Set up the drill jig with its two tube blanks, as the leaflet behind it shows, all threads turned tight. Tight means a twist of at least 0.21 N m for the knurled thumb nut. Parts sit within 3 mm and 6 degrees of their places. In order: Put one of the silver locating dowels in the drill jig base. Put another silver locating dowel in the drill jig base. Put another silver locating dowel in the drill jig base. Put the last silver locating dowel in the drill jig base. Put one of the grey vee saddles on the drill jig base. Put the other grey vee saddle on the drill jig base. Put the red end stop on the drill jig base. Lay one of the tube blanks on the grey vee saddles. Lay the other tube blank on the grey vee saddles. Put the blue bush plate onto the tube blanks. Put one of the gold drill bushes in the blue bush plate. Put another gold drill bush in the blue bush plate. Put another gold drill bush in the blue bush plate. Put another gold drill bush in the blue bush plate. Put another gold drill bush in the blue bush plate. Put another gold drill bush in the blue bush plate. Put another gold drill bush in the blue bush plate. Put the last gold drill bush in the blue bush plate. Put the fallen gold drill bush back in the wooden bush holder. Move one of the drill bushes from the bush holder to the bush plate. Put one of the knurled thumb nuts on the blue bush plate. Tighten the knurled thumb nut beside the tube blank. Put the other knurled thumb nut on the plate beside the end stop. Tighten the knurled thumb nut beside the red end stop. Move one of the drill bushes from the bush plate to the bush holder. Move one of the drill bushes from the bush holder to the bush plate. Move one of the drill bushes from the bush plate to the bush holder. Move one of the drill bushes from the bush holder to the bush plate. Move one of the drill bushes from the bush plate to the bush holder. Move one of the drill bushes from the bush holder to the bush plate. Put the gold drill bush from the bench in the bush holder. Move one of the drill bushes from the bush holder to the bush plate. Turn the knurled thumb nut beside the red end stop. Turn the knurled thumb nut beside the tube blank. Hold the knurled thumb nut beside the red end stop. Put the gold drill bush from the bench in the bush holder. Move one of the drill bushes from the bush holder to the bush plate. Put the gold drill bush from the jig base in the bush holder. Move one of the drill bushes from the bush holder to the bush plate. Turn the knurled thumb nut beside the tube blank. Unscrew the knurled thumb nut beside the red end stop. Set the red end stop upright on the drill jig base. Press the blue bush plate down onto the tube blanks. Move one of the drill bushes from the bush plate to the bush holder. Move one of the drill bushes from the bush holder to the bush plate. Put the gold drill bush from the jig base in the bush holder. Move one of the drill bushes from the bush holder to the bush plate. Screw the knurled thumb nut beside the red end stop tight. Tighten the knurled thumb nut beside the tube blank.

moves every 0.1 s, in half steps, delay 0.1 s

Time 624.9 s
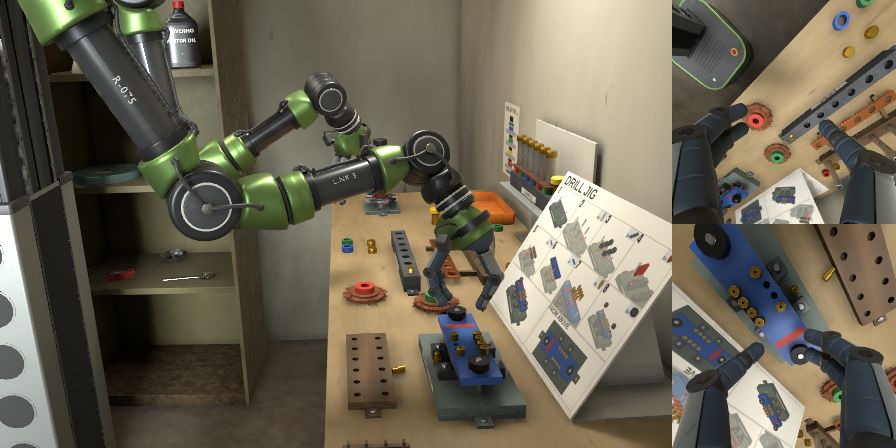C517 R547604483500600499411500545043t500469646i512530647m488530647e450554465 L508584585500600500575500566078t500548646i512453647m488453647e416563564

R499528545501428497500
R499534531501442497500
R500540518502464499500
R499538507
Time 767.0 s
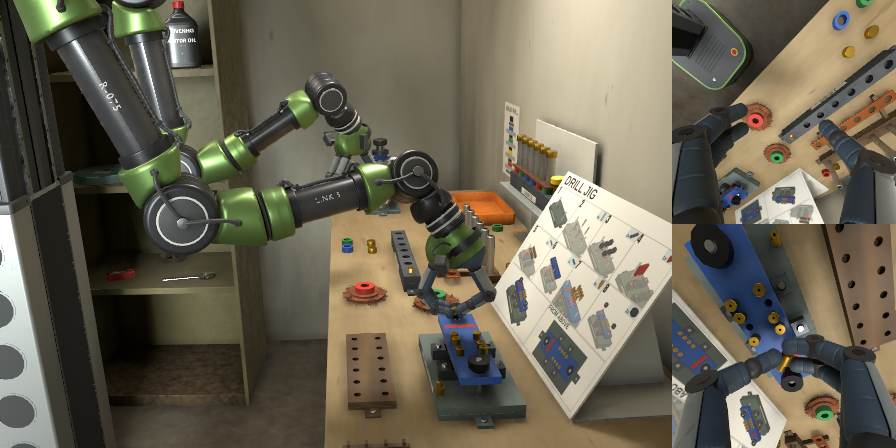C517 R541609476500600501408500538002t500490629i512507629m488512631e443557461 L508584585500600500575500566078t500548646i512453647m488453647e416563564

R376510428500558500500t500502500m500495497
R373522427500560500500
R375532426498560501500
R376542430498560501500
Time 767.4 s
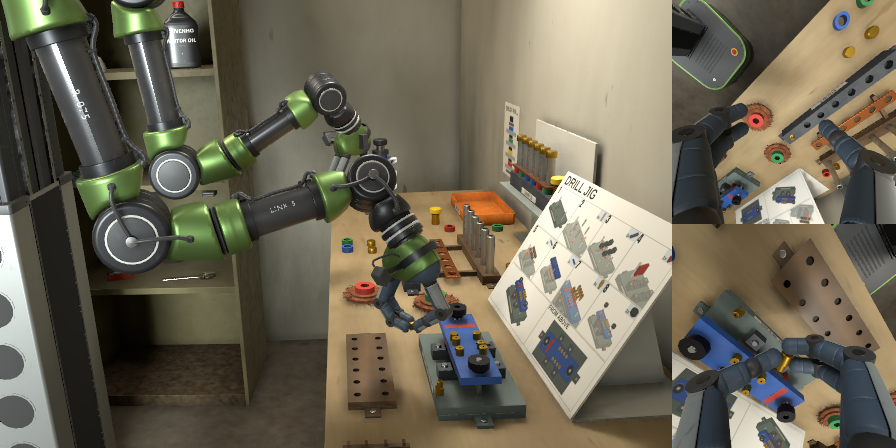C517 R523610465501600501423500564003t500489630i512507629m488511631e427562456 L508583584500600500575500566078t500548646i512453647m488453647e416563564

R384552433498560501500
R394562439500558500500
R418570452500550500500
R442574466500542500500
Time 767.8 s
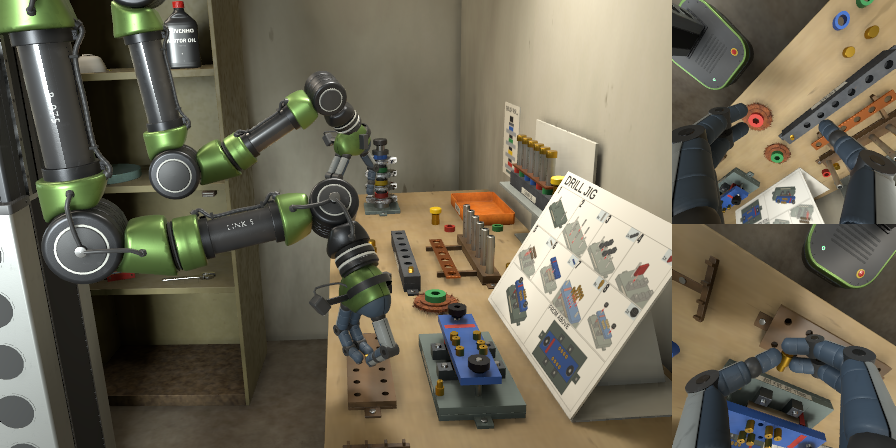C517 R505618455501600501447500585003t500489630i512507629m488511631e412563453 L508583584500600500575500566078t500548646i512453647m488453647e416563564

R466566480498528501500
R482556491
R492534497500508500500
R496518500
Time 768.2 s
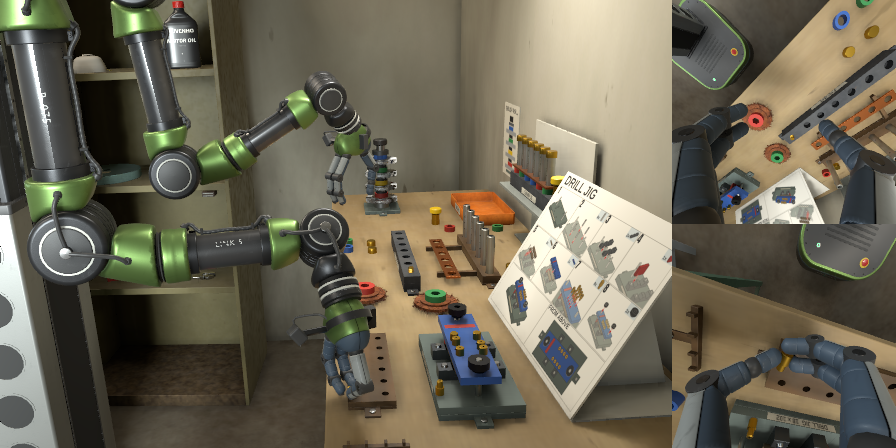C517 R500629452501600500461500592003t500489630i512507629m488511631e408563452 L508583584500600500575500566078t500548646i512453647m488453647e416563564

hold
R497502499500500500500
hold
hold
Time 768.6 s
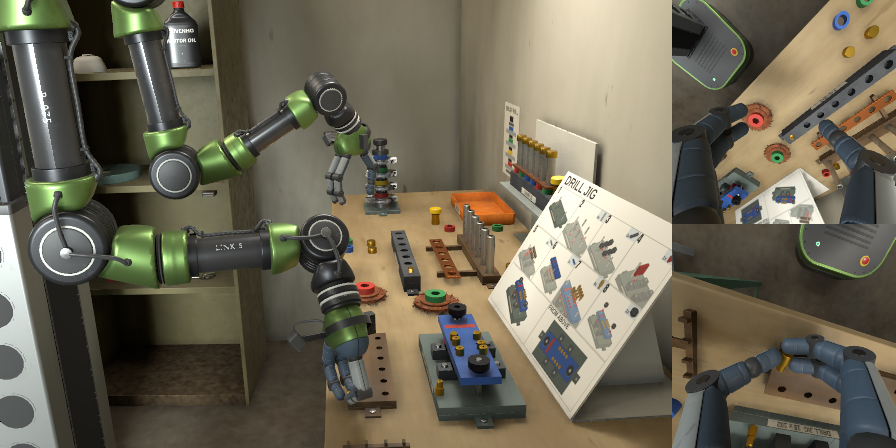C517 R500630452501600500462500592003t500489630i512507629m488511630e408563452 L508583584500600500575500566078t500548646i512453647m488453647e416563564

Rm500497499
Rt500501500m500499500
Rt500499500i500501500m500501500
Rt500497500i500503500m500502500
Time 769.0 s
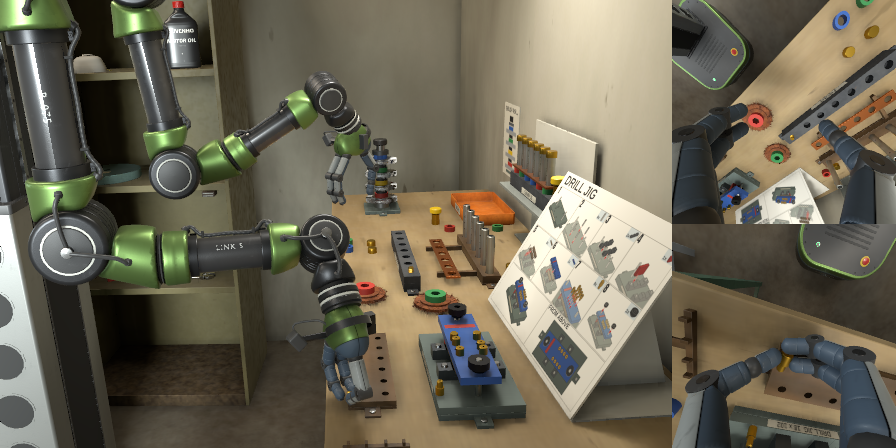C517 R500630452501600500461500592003t500489630i512507629m488512631e408563452 L508583584500600500575500566078t500548646i512453647m488453647e416563564

Rt500496500i500504500m500503500
Rt500495500i500505500m500504500
Rt500493500i500509501m500507500
Rt500495500i500508501m500504500
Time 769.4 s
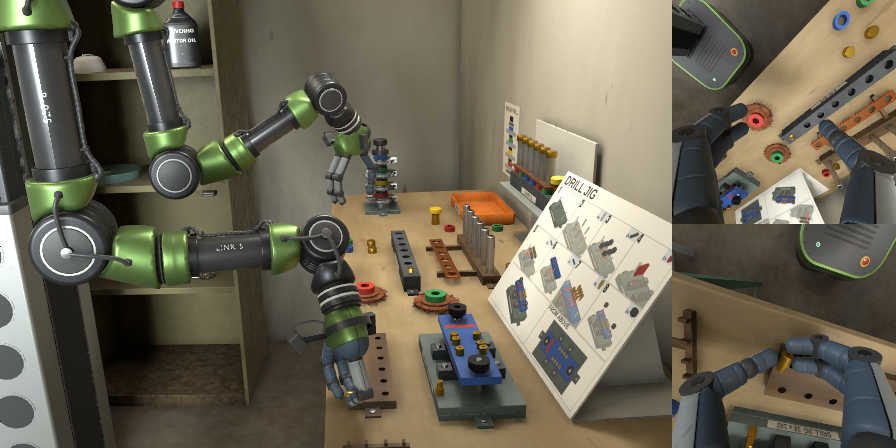C517 R500630452501600500461500592010t500485630i512510629m488515631e408563452 L508583584500600500575500566078t500548646i512453647m488453647e416563564

hold
hold
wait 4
R498496501
R498490501
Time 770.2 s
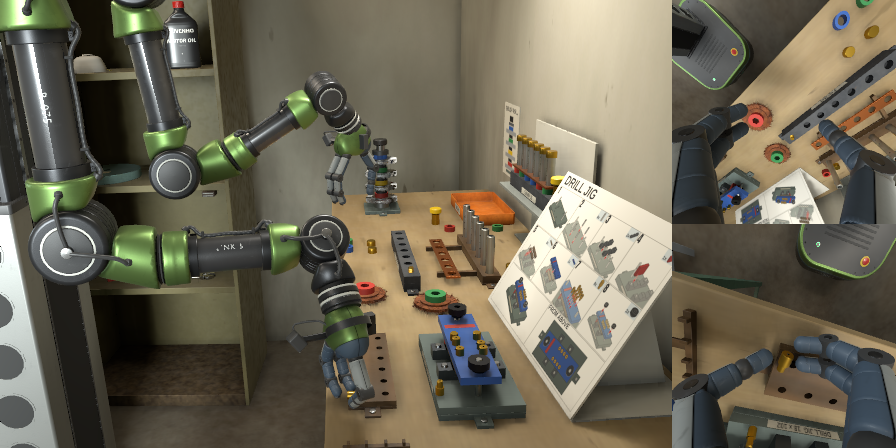C517 R500630452501600500461500592021t500480630i512518631m488519631e408563452 L508583584500600500575500566078t500548646i512453647m488453647e416563564

R498482501
R497478499
R497474499
R497472499
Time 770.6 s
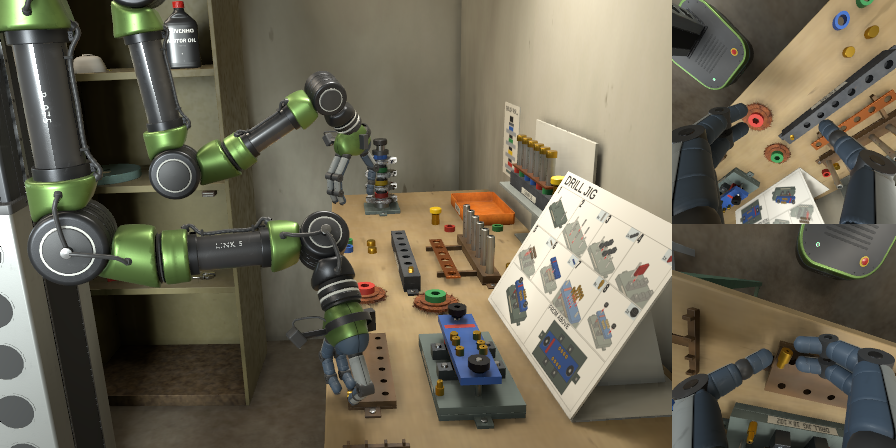C517 R500628452501600500461500592021t500480630i512518631m488519631e408563452 L508583584500600500575500566078t500548646i512453647m488453647e416563564

R497474499
R500480500
hold
hold
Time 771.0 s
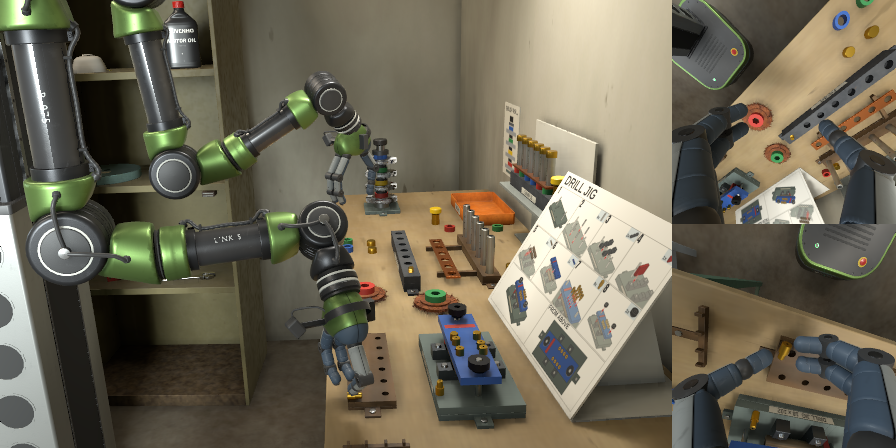C517 R499624452501600500461500592021t500480630i512518631m488519631e407563452 L508583584500600500575500566078t500548646i512453647m488453647e416563564

hold
R497498499
hold
Ri500501500
Rt500493506i500507506m500506506
Rt500476515i500523515m500523515
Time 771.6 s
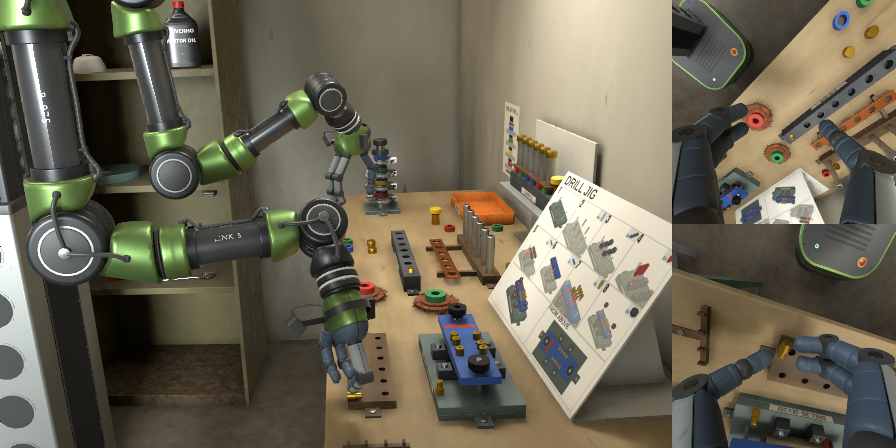C517 R499624452501600500461500592022t500480630i512519631m488519631e408563452 L508583584500600500575500566078t500548646i512453647m488453647e416563564

Rt500458516i500542516m500542516
Rt500457509i500546509m500546509
Ri500532501m500532501
Rt500484498i500516498m500516498
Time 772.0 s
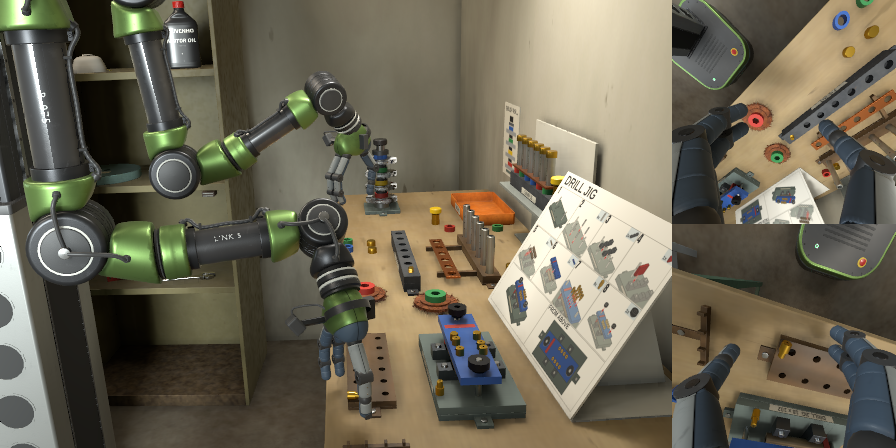C517 R499624452501600500461500592113t500435647i512565648m488565649e407563452 L508583584500600500575500566078t500548646i512453647m488453647e416563564

hold
Rt500497499
R498498501502502499500t500504500i500496500m500496500
R497498499510508493500t500512500i500488500m500488500
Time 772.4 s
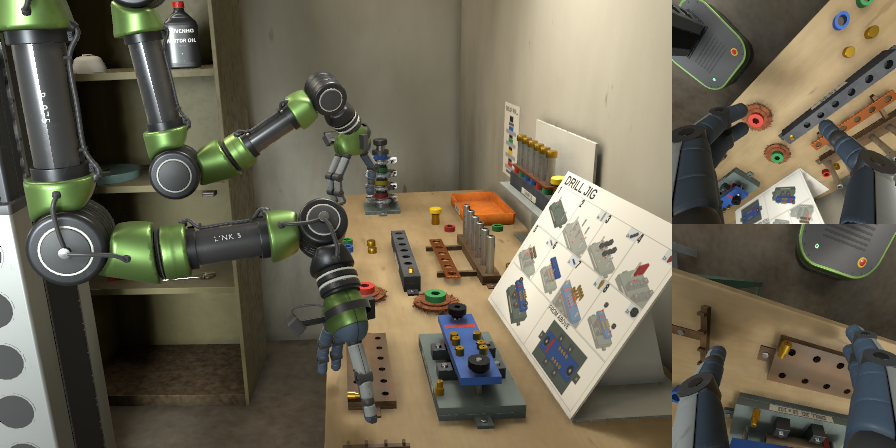C517 R499624452501600500461500592126t500425646i512574647m488574647e407563452 L508583584500600500575500566078t500548646i512453647m488453647e416563564

R496496497520518486500t500511500i500489500
R496494495532530474500t500510499i500490499m500490499
R491494495543542464500t500510499i500489499m500490499
R491492495548548455500t500511500i500489500m500489500
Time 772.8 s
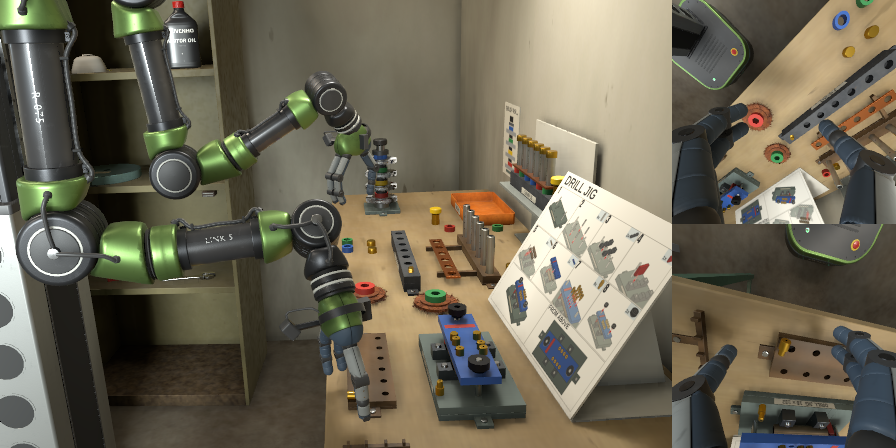C517 R500624452509599510470493595103t500439646i512560647m488560647e405563451 L508584584500600500575500566078t500548646i512453647m488453647e416563564

R489492496549552448500t500512500i500488500m500488500
R490492498544552444500t500512500i500487500m500488500
R490492498541554441500t500512500i500488500m500488500
R489494501537554438500t500512500i500488500m500488500
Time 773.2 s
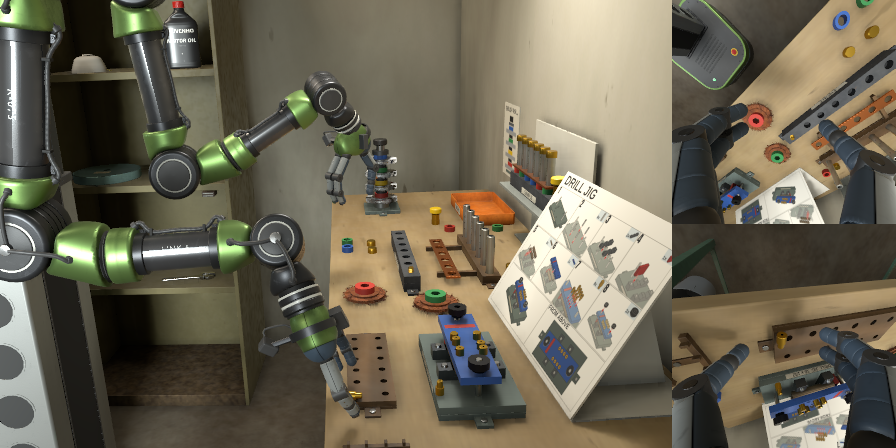C517 R499622452540588527492474596074t500454646i512544647m488545647e391561452 L508583584500600500575500566078t500548646i512453647m488453647e416563564

R489494501534554435500t500512500i500488500m500488500
R490496502528554434500t500512500i500488500m500488500
R490496502525552431500t500512500i500488500m500488500
R491496504519550432500t500512500i500488500m500488500
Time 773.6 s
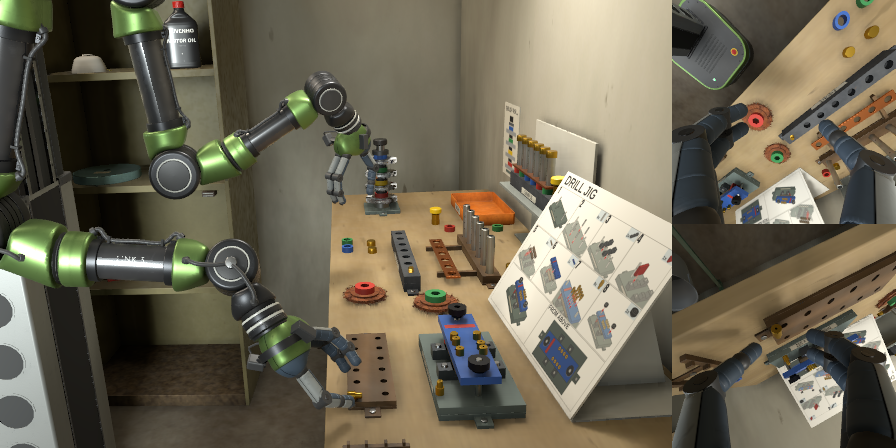C517 R499621452573564523508458591045t500468646i512530647m488531647e377557451 L508583584500600500575500566078t500548646i512453647m488453647e416563564

R492496506515548433500t500511500i500489500m500488500
R494496505509544438500t500504499i500497499m500497499
R497494504506538446500t500503500i500497500m500497500
R499496503505528458500t500502500m500498500
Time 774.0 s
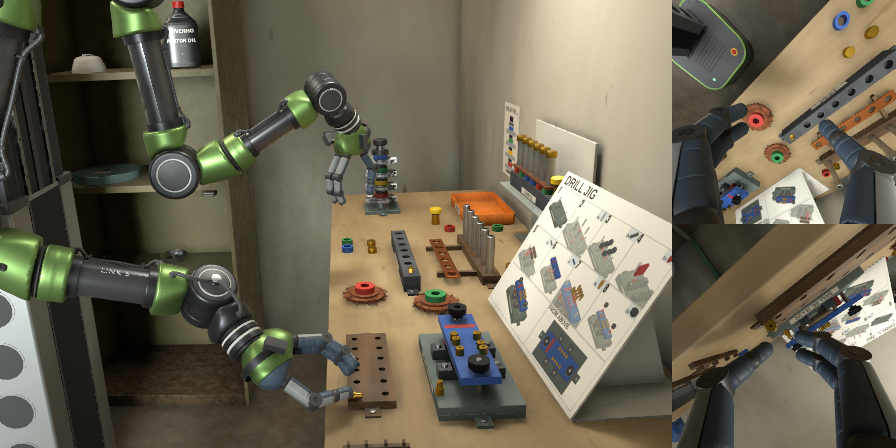C517 R498621452594535505514449585024t500479645i512520646m488521646e374555442 L508583584500600500575500566078t500548646i512453647m488453647e416563564

R499500503502518471500t500506498i500496499m500496499
Rt500501500i500499500m500499500
R498502501500506491500t500503499i500497499m500498499
Rt500499501i500499501m500499501
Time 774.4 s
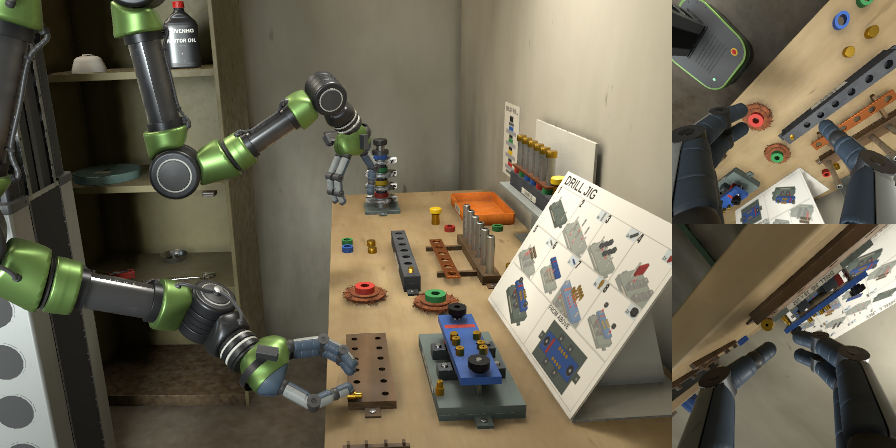C517 R498621452598520496514446583018t500482645i512518646m488518646e379556437 L508583584500600500575500566078t500548646i512453647m488453647e416563564

Rt500501500i500499500m500499500
Rt500499501
hold
R497502499
R498510501500506500500
R496520502500512500500
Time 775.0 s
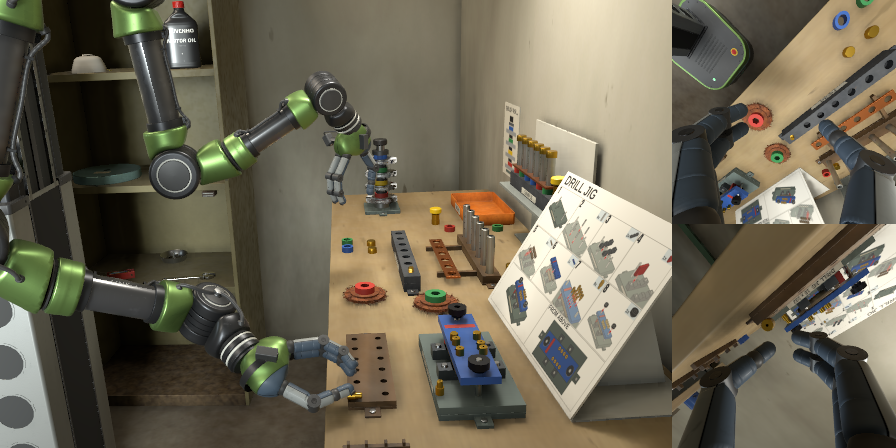C517 R499621452598518494515446583018t500482646i512517646m488517646e380557437 L508583584500600500575500566078t500548646i512453647m488453647e416563564

R496528502500516500500
R496530502500518500500
R498524501
R498518501
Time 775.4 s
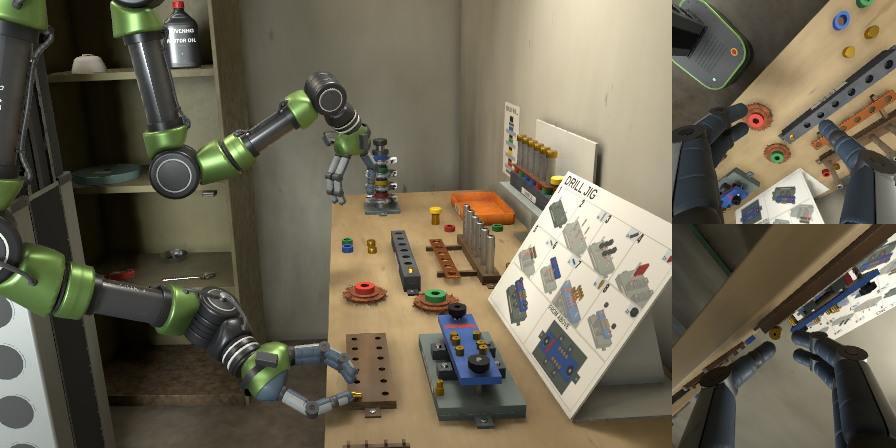C517 R498624452598518488520446581018t500482646i512517646m488517646e385558437 L508583584500600500575500566078t500548646i512453647m488453647e416563564

hold
hold
hold
hold
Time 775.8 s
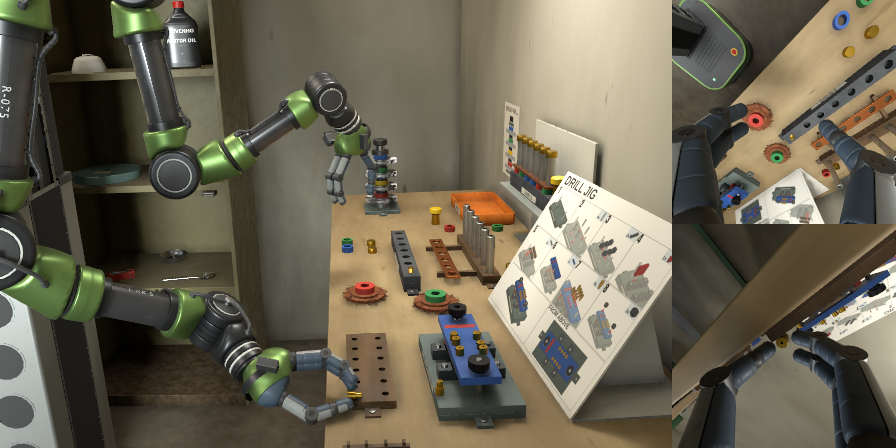C517 R498627452597518485523446581018t500482646i512517646m488517646e387559437 L508583584500600500575500566078t500548646i512453647m488453647e416563564

Rt500505500i500497501m500497501
Ri500496501m500496501
Rt500505500i500496500m500496500
Rt500506500i500494500m500494500
Rt500506500i500494500m500494500
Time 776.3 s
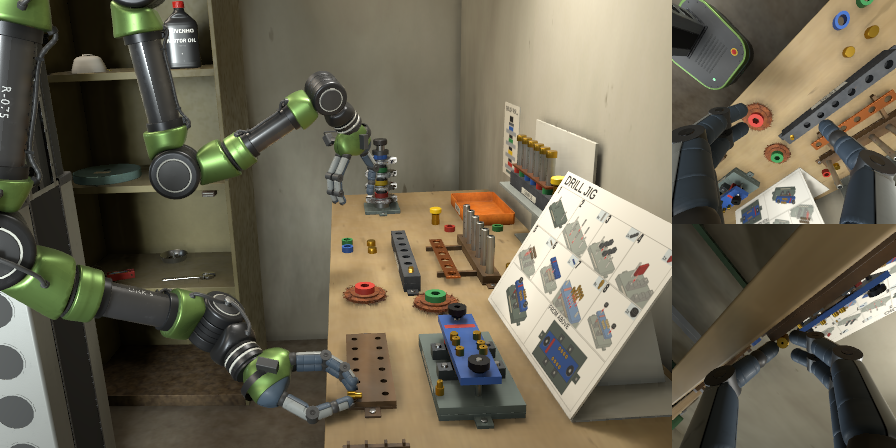C517 R498627452597519485523446581011t500486646i512514647m488514647e387559437 L508583584500600500575500566078t500548646i512453647m488453647e416563564

Rt500501500i500499500m500495500
Rt500500499m500494500
Rt500505498i500495498m500498499
Rt500509497i500492497m500497498
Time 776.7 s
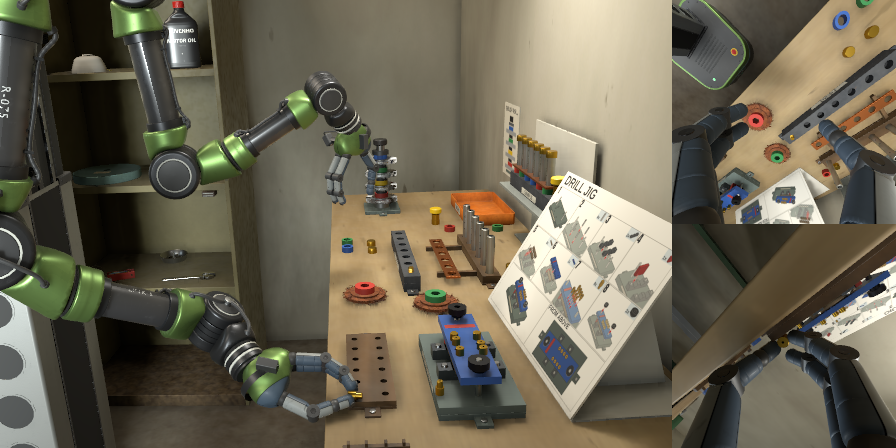C517 R498627452597519485523446581005t500488646i512513648m488508647e387559437 L508583584500600500575500566078t500548646i512453647m488453647e416563564

hold
hold
Ri500491497
Rt500505498
